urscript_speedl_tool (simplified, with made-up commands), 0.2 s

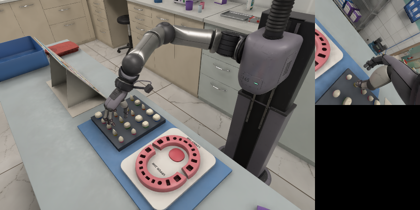R -163 501 533, 1 100 0, -77 1 -64, 39, tips 13 13 105, 20 63 105, 5 66 105, -8 34 55. Base. Camera 645, -3 64 77, 100 5 0

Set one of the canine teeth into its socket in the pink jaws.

speedl(in_tool([-0.005, 0.009, 0.199, 0.00, 0.00, 0.00]), a=5)
rq_move(146)
set_thumb([0.000, -0.005, 0.000])
set_index([0.000, -0.005, 0.001])
set_middle([0.000, 0.000, 0.000])
set_ring([0.000, 0.000, 0.000])
set_base([0.000, 0.000, 0.00])
